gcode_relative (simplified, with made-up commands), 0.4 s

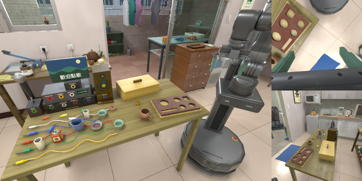R 394 -193 313, 0 0 -100, 0 100 0, 110. Base. Camera 1125 -322 574, -75 -38 -54, -45 89 1

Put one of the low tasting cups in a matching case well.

G91 G1 X-0.1 Y0.6 Z0.0
M100 (base) 21.9 23.7 -3.7
